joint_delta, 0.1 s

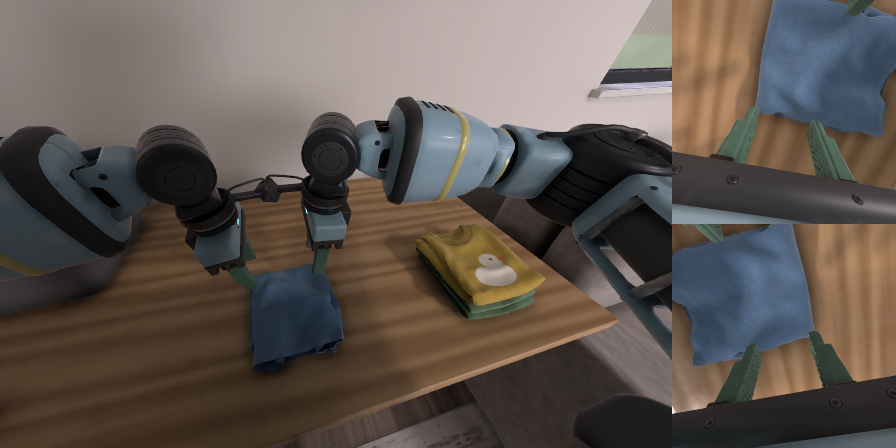R joints 137 27 -90 99 97 -83 -18, 538 -66 860, 10 14 -99, 100 -1 9, 52. L joints 132 25 -85 98 93 -87 -16, 538 53 857, 10 -14 -99, -99 -1 -10, 52. Torso joints 253. Base. Head -16 38. Camera 243 -23 1165, 76 -21 -62, -27 -96 0

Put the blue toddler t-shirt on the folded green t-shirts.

R482484496450497500465500 L485482495445494503463500
